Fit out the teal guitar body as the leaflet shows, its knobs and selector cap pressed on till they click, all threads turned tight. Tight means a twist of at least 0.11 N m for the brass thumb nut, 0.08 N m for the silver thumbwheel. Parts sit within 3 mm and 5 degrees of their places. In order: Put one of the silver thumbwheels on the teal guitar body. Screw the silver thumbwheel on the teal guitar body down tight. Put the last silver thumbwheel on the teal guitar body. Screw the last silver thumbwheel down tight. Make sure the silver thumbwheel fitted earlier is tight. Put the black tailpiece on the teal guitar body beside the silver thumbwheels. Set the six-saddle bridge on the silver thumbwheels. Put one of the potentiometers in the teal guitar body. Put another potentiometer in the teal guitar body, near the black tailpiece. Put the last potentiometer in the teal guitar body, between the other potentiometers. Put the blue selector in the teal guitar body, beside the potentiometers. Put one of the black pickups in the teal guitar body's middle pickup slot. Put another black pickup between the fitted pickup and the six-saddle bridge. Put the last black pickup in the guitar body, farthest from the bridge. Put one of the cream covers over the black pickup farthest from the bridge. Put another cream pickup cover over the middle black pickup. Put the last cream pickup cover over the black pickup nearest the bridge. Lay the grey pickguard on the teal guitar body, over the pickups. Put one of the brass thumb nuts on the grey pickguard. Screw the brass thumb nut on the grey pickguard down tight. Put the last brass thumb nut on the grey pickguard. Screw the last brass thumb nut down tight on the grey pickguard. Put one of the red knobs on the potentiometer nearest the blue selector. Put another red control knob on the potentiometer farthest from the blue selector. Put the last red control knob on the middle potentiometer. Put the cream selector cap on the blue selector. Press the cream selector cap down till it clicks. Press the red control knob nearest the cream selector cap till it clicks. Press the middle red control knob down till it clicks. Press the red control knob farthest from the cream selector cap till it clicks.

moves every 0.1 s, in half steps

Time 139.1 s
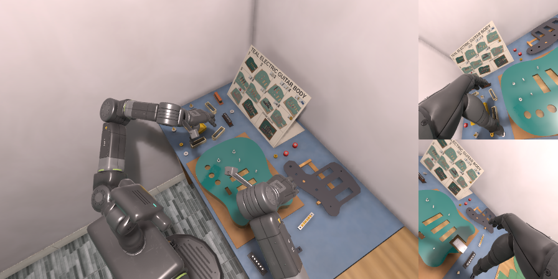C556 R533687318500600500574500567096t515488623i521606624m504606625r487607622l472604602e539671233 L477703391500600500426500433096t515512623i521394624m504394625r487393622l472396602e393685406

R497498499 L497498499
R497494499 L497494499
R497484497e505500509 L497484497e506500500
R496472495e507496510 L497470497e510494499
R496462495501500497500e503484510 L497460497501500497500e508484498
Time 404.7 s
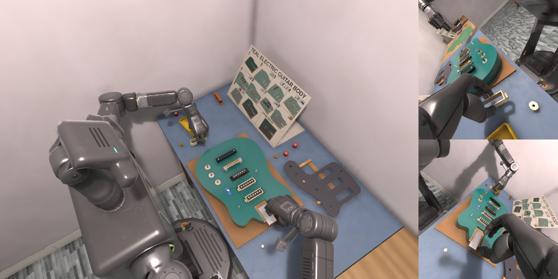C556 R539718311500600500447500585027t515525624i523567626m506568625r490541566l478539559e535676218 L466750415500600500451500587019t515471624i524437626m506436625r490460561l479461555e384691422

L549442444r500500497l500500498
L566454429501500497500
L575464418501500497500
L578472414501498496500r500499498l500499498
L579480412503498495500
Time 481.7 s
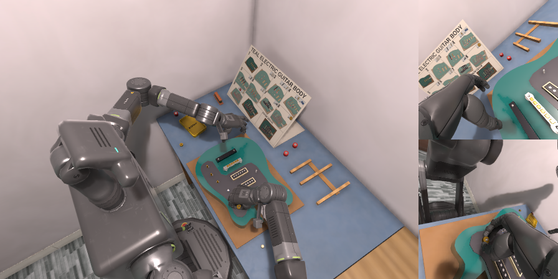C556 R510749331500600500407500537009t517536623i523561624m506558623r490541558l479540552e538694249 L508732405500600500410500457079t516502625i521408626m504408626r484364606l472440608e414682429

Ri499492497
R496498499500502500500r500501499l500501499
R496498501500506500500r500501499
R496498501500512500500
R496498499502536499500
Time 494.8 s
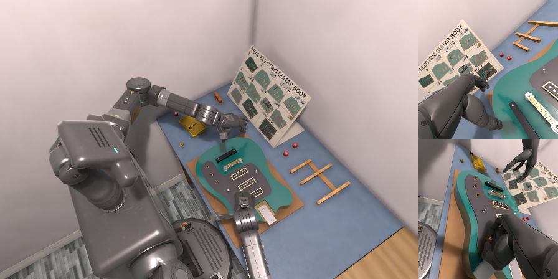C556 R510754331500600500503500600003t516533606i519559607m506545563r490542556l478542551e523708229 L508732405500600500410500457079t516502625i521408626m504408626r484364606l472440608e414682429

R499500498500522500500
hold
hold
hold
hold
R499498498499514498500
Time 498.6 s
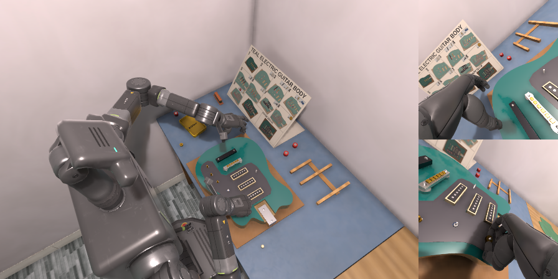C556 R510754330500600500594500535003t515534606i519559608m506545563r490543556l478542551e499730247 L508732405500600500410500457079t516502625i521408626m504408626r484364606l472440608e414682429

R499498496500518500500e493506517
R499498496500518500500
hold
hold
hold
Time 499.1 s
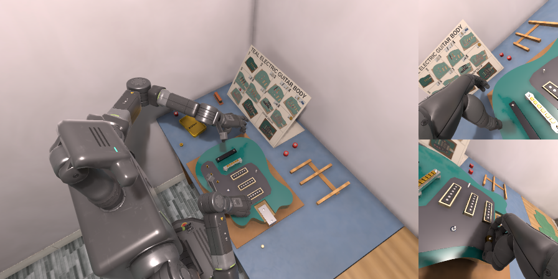C556 R509754330500600500597500525003t515534606i519559608m506545563r490543556l478542551e497732250 L508732405500600500410500457079t516502625i521408626m504408626r484364606l472440608e414682429

Rt504508496i501493497
R500498494t494499500i500500501
Rt494497501i500501500
R500500494500500500500i500502500
R500500494500496500500t497497500i500502499
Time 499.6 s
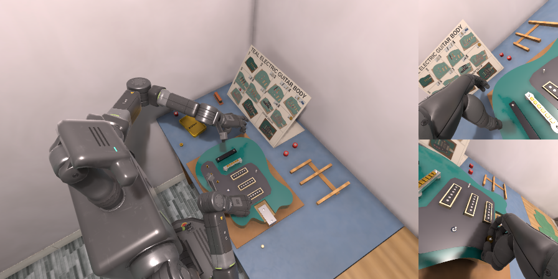C556 R509754331500600500597500524005t517532606i519561608m506545563r490543556l478542551e497732250 L507732405500600500410500457079t516502625i521408626m504408626r484364606l472440608e414682429

R501500496500490500500t498497500i500502499
R501500497500476500500t499495500i499505500m500499504r500498503l500499503
R502498499500462500500t501497500i498505500m500499507r500497504
R502498499502444499500t502499500m500498507r500498506l501498506
R502500499502428499500m500500506l500499504e558456438
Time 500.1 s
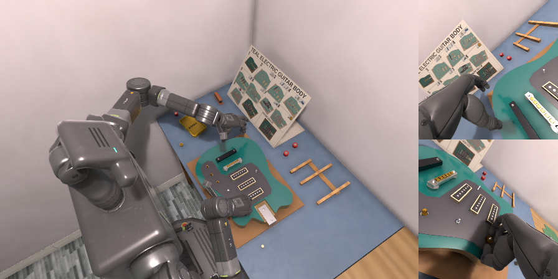C556 R510754330500600500586500551013t516527606i517567608m506543569r490540560l478541554e503728243 L507732405500600500410500457079t516502625i521408626m504408626r484364606l472440608e414682429

R501500497501422502500i500499500m500500505l500500503
R502498499501420502500i500499500r500500502l500500502
R500498500501420502500r500500502
R500500500503424501500r500500502
R500498500503438501500r500500502l500500501
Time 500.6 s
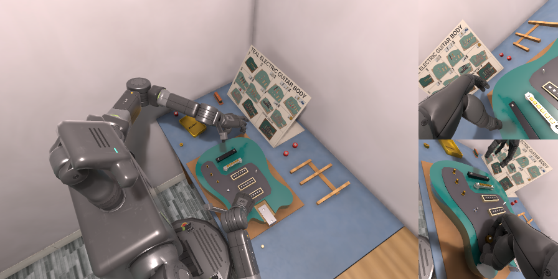C556 R510754331500600500531500595012t517528606i517566607m506543574r490541564l478540558e518713230 L508732405500600500410500457079t516502625i521408626m504408626r484364606l472440608e414682429

R500498500500456500500r500500502
R500498500500476500500
Rl501499501
hold
hold
Rt501505500i501495500
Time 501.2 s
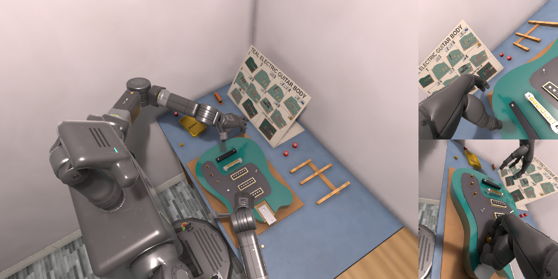C556 R510754331500600500511500599012t517528606i517566608m506543574r490540566l479539559e522709230 L508732405500600500410500457079t516502625i521408626m504408626r484364606l472440608e414682429

hold
hold
R497498499t500501500i500495500
Rt500497500i500495500
Rt500499499i500498499
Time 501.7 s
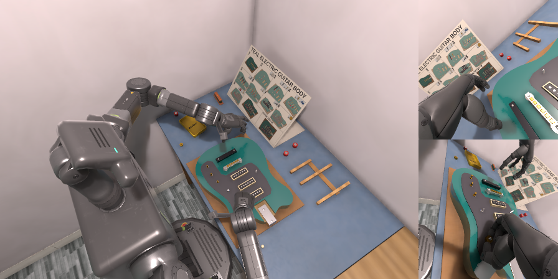C556 R510754331500600500511500599006t517531607i518561608m506543574r490540566l479539559e522709230 L508732405500600500410500457079t516502625i521408626m504408626r484364606l472440608e414682429

Rt501507496i502493495m500500498r500500498l500500498
Rt501513494i502489492m500500497r500500497
R499498498t502514494i503487493m500500497l501500497
Rt502514494i503486493m500500497r500500497
Rm500500497r500500497l501501497
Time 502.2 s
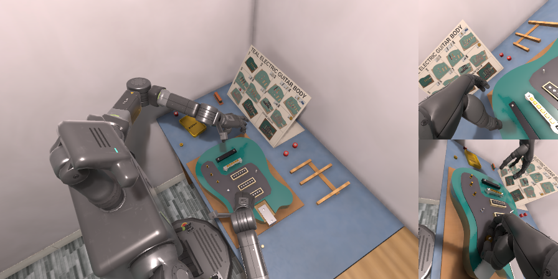C556 R510754331500600500511500599003t518533606i519559607m506543570r490540562l479539556e522709230 L508732405500600500410500457079t516502625i521408626m504408626r484364606l472440608e414682429

Rm500500497
R499498498500502500500t501514493m500500497r500500497l500500498
R499498498500506500500i503486492m500500497r500500497l500500498
R499498498500516500500e494506502
R499498498500530500500m500500497r500501497l500501498
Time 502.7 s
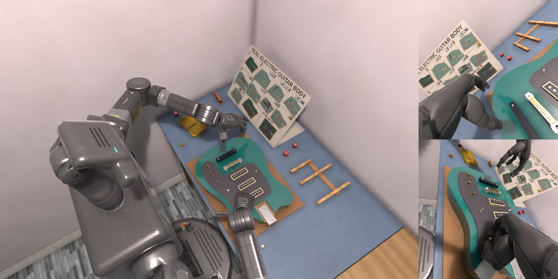C556 R510754331500600500519500598002t517534606i518559607m507543566r491540559l479540553e521710230 L508732405500600500410500457079t516502625i521408626m504408626r484364606l472440608e414682429

R499498498500540500500
R499498498500548500500
R501498497500540500500m500501499r499501499l500501499
R501498497499520498500
R501498497499506498500
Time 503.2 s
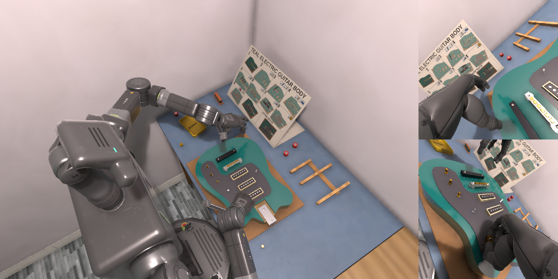C556 R509754331500600500547500588003t514534606i519559607m507544563r490542556l478541551e515717232 L507732405500600500410500457079t516502625i521408626m504408626r484364606l472440608e414682429

Rt506514492m500501499r500502499
hold
R501498497500506500500
R501498497500516500500
R501498497500524500500
R501498497500526500500
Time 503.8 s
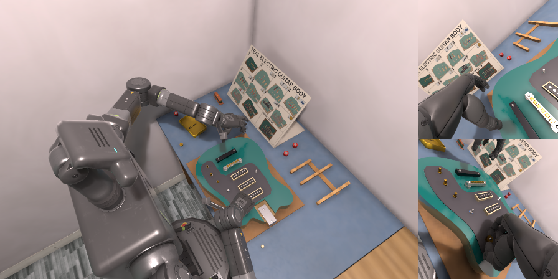C556 R509754331500600500556500583003t514534606i519559607m507545562r490543556l478541551e513719234 L507732405500600500410500457079t516502625i521408626m504408626r484364606l472440608e414682429

R503498497500522500500
hold
R505498494
hold
hold
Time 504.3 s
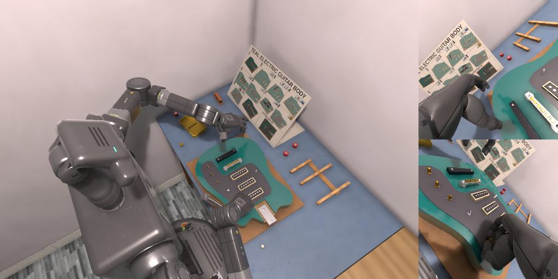C556 R509754331500600500563500578002t518534605i519558607m507545562r490543556l478541551e511721235 L507732405500600500410500457079t516502625i521408626m504408626r484364606l472440608e414682429

R505498494500508500500
R505498494500516500500
R505498494500520500500
R504498492500518500500
R506498492500512500500
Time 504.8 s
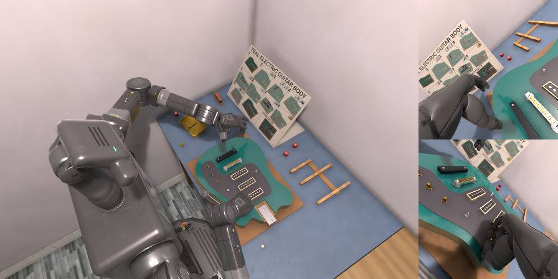C556 R509754331500600500571500571002t517534605i519558607m507545562r490543556l478541551e508724238 L507732405500600500410500457079t516502625i521408626m504408626r484364606l472440608e414682429

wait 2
Rt503510495i501490495
Rt501503499i500496499
Rt500499500i500501500
R506500492500498500500t500499500
R506500494500496500500t500498499i500501499
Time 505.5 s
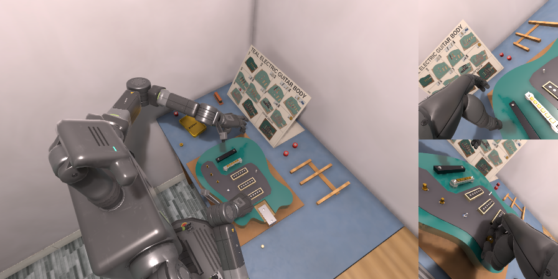C556 R509754331500600500573500568005t518533606i518561608m507545562r490543556l478541551e508724237 L507732405500600500410500457079t516502625i521408626m504408626r484364606l472440608e414682429

R501500497500490500500t499498500i500501499
R500500500500476500500t499495500i500505499m500499502r500499501l500499501
R500498500500460500500t499494500i499506500m500499506r500499502l501498503e536468476
R500498500500434500500t500496500m500498507r500498506l500498505
R500498500500416500500t500499500i499501500m500499507r500499504
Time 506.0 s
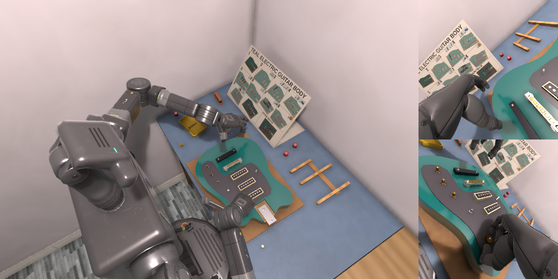C556 R510754331501600500549500587014t517526606i518567607m507544568r490542558l479539554e515717233 L507732405500600500410500457079t516502625i521408626m504408626r484364606l472440608e414682429

R502498499501426502500m500500506r500499507
R502498499503452501500t501501500i500499500r500499505l501500502
R500498500503476501500r500498503
Rm500500501r500500502l500500502
Rr500500501l500500502
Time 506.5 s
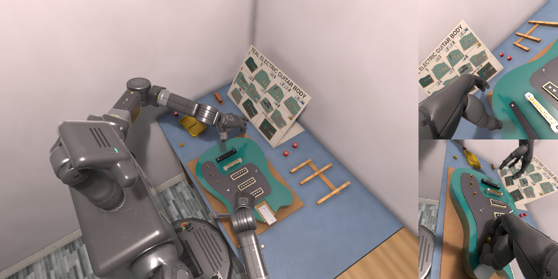C556 R510754331500600500511500599013t517527606i517566607m507543573r490540565l479539557e523709229 L508732405500600500410500457079t516502625i521408626m504408626r484364606l472440608e414682429

hold
Rt500502500i500498500m500500501l500500502
Rt500505500i501496500
Ri501495500
Ri501495500
Rt500500501i500495500
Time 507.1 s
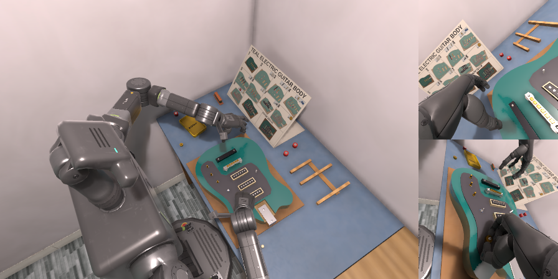C556 R510754331500600501511499599006t518531606i518561608m507543574r490540566l478539560e522709229 L508732405500600500410500457079t516502625i521408626m504408626r484364606l472440608e414682429

Rt500497500i500495500
Rt501505497i501493496m500500499r500500499l501500499
Rt502515492i503487491m500500497r500500497l501500497
Rt502522488i504482486
Rt502520489i504482488m500500497r500500497
Rt502520489i503480488m500500497r500500497l501500497
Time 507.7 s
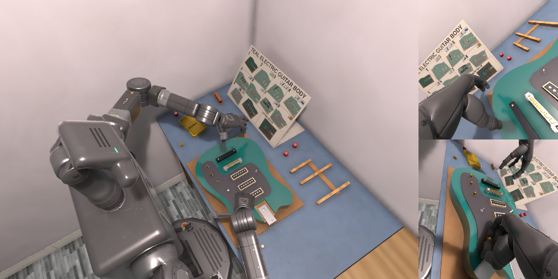C556 R510754331500600500512500599002t518534605i519559606m507543572r490540563l479539557e522709229 L508732405500600500410500457079t516502625i521408626m504408626r484364606l472440608e414682429

Rm500500497
Rm500500497r500500497
R499498498500502500500m500500497r500500497l500500498
R499498498500508500500
R499498498500518500500m500500497r500501497l500500498
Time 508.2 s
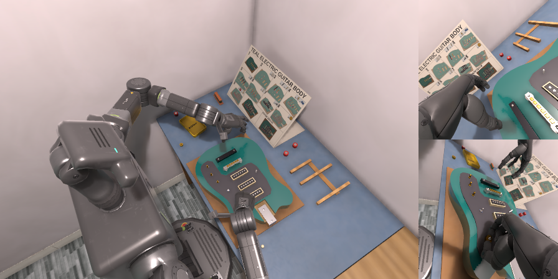C556 R510754331500600501514499599002t518534606i519558607m507543567r491540559l479539554e522709229 L508732405500600500410500457079t516502625i521408626m504408626r484364606l472440608e414682429

R499498498500528500500
R499498496498536501500
R499498496498538501500t504520488m500501498r499501499l500501499
R499500498499526498500
hold
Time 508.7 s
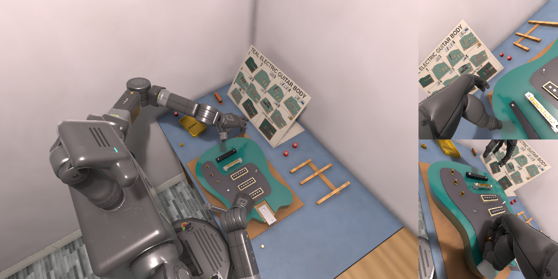C556 R510754331500600500540500591002t514534606i519558607m507544564r490541557l479540552e516715231 L507732405500600500410500457079t516502625i521408626m504408626r484364606l472440608e414682429

R501498497m500501499r500501499l500501499
hold
R501500497500502500500
R501498497500506500500
R501498497500512500500
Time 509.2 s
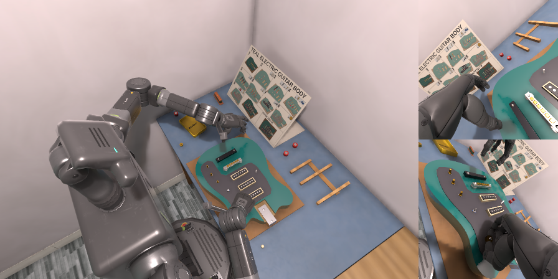C556 R510754331500600500543500590003t514534606i519559607m507545563r490542556l478541551e516716231 L507732405500600500410500457079t516502625i521408626m504408626r484364606l472440608e414682429

R501500497500514500500
R501498497500514500500t508520487r500501500l500501500
R501498497500510500500
hold
hold
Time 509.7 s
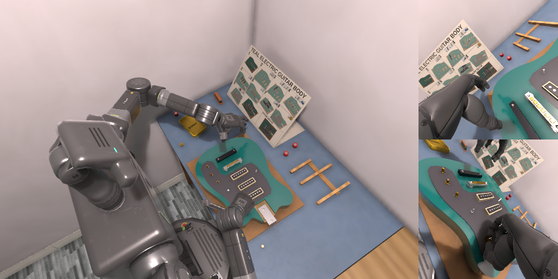C556 R510754331500600500550500587003t514534606i519559607m507545563r490543556l478542551e514718233 L507732405500600500410500457079t516502625i521408626m504408626r484364606l472440608e414682429

R501500497500506500500
R501500497500512500500e497504505
R501498496500516500500
R501498496500514500500
R501500497500510500500
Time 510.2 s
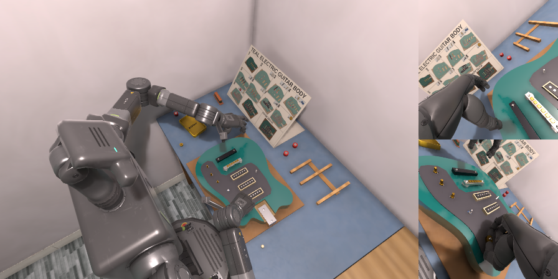C556 R510754331500600500558500582002t513534606i519559607m507545563r490543556l478542551e513719234 L507732405500600500410500457079t516502625i521408626m504408626r484364606l472440608e414682429

hold
Rt510520487i503481488
hold
hold
R501498496500508500500
